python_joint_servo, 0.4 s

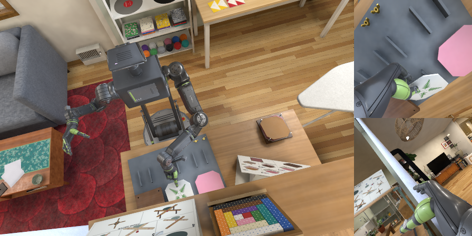R joints -24 26 72 143 86 -49 57, 317 -399 1210, 79 61 -8, 60 -73 32, 96, tips 15 -12 123, 21 106 124, 4 106 125, -13 107 122, -28 104 102. L joints 69 11 -72 75 -133 85 55, 622 32 937, 86 -4 -50, 50 -4 87, 0, tips 15 -39 124, 17 -52 124, 6 -44 64, -10 -41 57, -21 -40 51. Torso joints 444. Base. Camera 806 167 2226, -42 -2 -91, 25 96 -14
right.servo_j([-0.414, 0.456, 1.258, 2.487, 1.503, -0.856, 0.994])
right.gripper.move(0.096)
right.move_thumb(0.015, -0.012, 0.123)
right.move_index(0.021, 0.106, 0.124)
right.move_middle(0.004, 0.106, 0.125)
right.move_ring(-0.013, 0.107, 0.122)
right.move_little(-0.028, 0.104, 0.102)
left.servo_j([1.205, 0.196, -1.249, 1.307, -2.320, 1.480, 0.961])
left.gripper.move(0.000)
left.move_thumb(0.015, -0.039, 0.124)
left.move_index(0.017, -0.052, 0.124)
left.move_middle(0.006, -0.044, 0.064)
left.move_ring(-0.010, -0.041, 0.057)
left.move_little(-0.021, -0.040, 0.051)
torso.move(0.444)
base.move(0.000, 0.000, 0.000)

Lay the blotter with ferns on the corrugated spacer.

right.servo_j([-0.414, 0.456, 1.258, 2.490, 1.502, -0.857, 0.996])
left.servo_j([1.298, 0.297, -1.174, 1.489, -2.217, 1.646, 0.978])
left.move_thumb(0.016, -0.054, 0.119)
left.move_index(0.019, -0.041, 0.120)
left.move_middle(0.006, -0.045, 0.063)
left.move_ring(-0.010, -0.043, 0.056)
left.move_little(-0.022, -0.042, 0.051)
